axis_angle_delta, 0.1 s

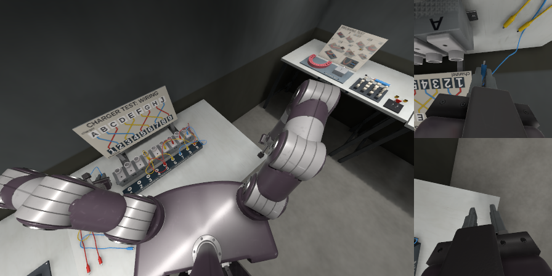R 365 -421 183, 37 -28 -89, -61 -80 0, 32. L 324 526 138, 73 36 -58, -29 93 22, 11. Base. Camera 9 -10 910, 52 -8 -85, -15 -99 0

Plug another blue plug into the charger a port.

right position: 0.0 0.0 0.0
left position: -0.3 -5.8 0.4; rotation: -0.38 -0.92 -0.10 15.0; gripper: 0.0
base: 0.0 0.0 0.0
